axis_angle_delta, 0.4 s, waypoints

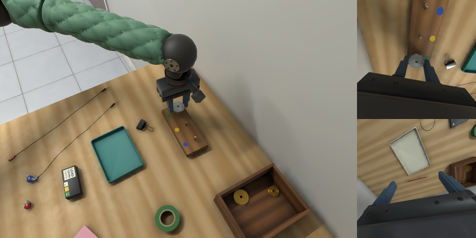R 822 -333 261, 0 0 -100, 0 100 0, 110. L 881 291 60, 0 0 -100, -100 -5 0, 39. Base. Camera 735 -101 655, 19 49 -85, 94 -35 0

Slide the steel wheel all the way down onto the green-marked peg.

right position: 0.0 0.0 0.0
left position: 0.0 -0.1 0.0; gripper: 2.9
base: 0.0 0.0 0.0
